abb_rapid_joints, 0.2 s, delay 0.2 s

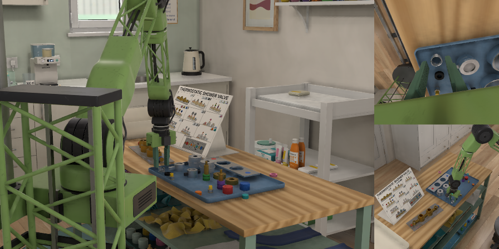R joints -8 49 115 1 15 -48, 774 101 27, 0 0 -100, 83 -56 0, 38. Torso joints 726. Base. Camera -1179 -705 628, 92 33 -20, 34 -94 0
MoveAbsJ [-8.0,49.4,115.3,0.5,15.3,-48.2], vmax, fine, tool0;
g_MoveTo 38.1;
Set_torso [725.5];
Set_base [0.0,0.0,0.0];

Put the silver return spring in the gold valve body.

MoveAbsJ [-8.0,50.5,115.3,0.6,14.1,-50.8], vmax, fine, tool0;
Set_base [0.0,-0.1,0.0];
